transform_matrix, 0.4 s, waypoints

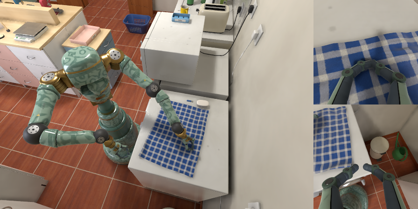R 484 -16 988, 56 32 -77, 50 -87 0, 6, tips 0 -16 94, 0 1 94. L 600 337 857, 67 25 -70, 36 -93 1, 0, tips 0 11 93, 0 7 91. Camera 770 20 1784, -49 26 -83, 51 86 -3
right matrix: 0.663 0.502 0.556 0.484 0.386 -0.865 0.320 -0.016 0.642 0.002 -0.767 0.988; gripper: 0.006; thumb: 0.000 -0.016 0.094; index: 0.000 0.001 0.094
left matrix: 0.655 0.358 0.665 0.600 0.257 -0.934 0.248 0.337 0.710 0.008 -0.704 0.857; gripper: 0.000; thumb: 0.000 0.011 0.093; index: 0.000 0.007 0.091

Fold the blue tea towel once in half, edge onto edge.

right matrix: 0.663 0.502 0.556 0.485 0.386 -0.865 0.320 -0.016 0.642 0.003 -0.767 0.988; gripper: 0.000; thumb: 0.000 0.012 0.076; index: 0.000 -0.029 0.061
left matrix: 0.658 0.357 0.663 0.599 0.255 -0.934 0.250 0.337 0.709 0.005 -0.706 0.856; thumb: 0.000 -0.021 0.068; index: 0.000 0.036 0.048
